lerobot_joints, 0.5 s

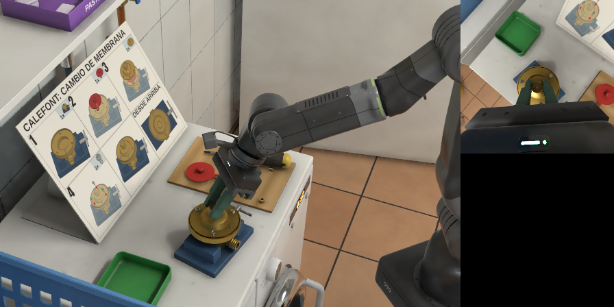R joints 22 20 92 14 40 153, 525 -220 113, 49 -3 -87, -6 -100 0, 23. Torso joints 356. Camera 923 725 1152, -31 -68 -66, -91 40 1
{"j1.pos": 22.2, "j2.pos": 20.2, "j3.pos": 92.3, "j4.pos": 13.9, "j5.pos": 40.4, "j6.pos": 152.7, "grip.pos": 21, "t1.pos": 356.0}

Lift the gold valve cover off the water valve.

{"j1.pos": 22.1, "j2.pos": 19.5, "j3.pos": 91.7, "j4.pos": 13.5, "j5.pos": 41.7, "j6.pos": 153.3, "grip.pos": 0, "t1.pos": 356.1}
